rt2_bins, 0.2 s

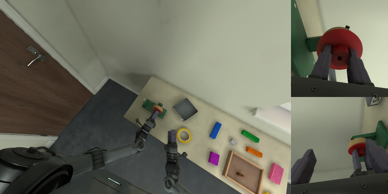R 332 -118 155, 95 32 0, 0 0 -100, 94. L 437 26 95, 99 -17 0, -6 -31 95, 32. Base. Camera 212 22 932, 35 14 -93, 38 -92 0

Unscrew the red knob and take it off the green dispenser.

0 128 128 128 128 128 128 0 128 128 128 44 142 125 199 128 128 128
